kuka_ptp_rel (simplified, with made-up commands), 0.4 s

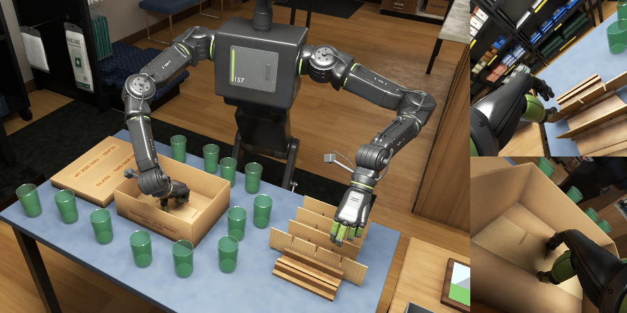R joints 82 16 -120 56 -51 87 40, 465 -145 23, -2 0 -100, -99 16 2, 60, tips 15 11 125, 24 86 126, 6 87 125, -10 41 59, -21 41 53. L joints 59 74 -64 100 67 -48 20, 541 383 162, 5 0 -100, -98 18 -5, 20, tips 15 -29 124, 23 -64 125, 7 -64 126, -10 -40 66, -22 -39 60. Torso joints 465. Base. Camera 1361 344 981, -77 -24 -60, -33 95 3

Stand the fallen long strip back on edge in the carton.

R: PTP_REL {A1 0.84, A2 0.60, A3 0.11, A4 1.24, A5 0.11, A6 0.19, A7 0.57}
R: GRIP(54.9)
R: SET_thumb({thumb_x 0.1, thumb_y 2.3, thumb_z -1.1})
R: SET_index({index_x 0.0, index_y -5.4, index_z 0.0})
R: SET_middle({middle_x 0.0, middle_y -5.3, middle_z 0.0})
R: SET_ring({ring_x -0.6, ring_y -1.5, ring_z 7.4})
R: SET_little({little_x 0.2, little_y -1.9, little_z 6.3})
L: GRIP(20.1)
